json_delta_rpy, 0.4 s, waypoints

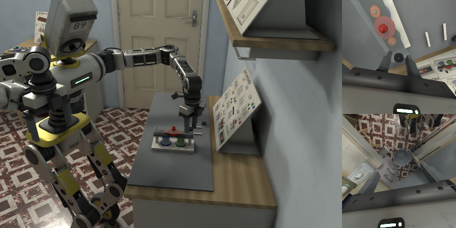R 278 -292 1080, 0 0 -100, 0 100 0, 110. L 502 213 875, 0 0 -100, 26 97 0, 38. Base. Camera 922 -746 1539, -41 76 -50, 87 49 2

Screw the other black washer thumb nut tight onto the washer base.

{"right": {"position": {"x": -0.2, "y": -0.6, "z": -0.2}}, "left": {"position": {"x": 0.1, "y": 0.0, "z": 4.5}, "rotation": {"roll": 0.0, "pitch": 0.0, "yaw": -0.5}}}
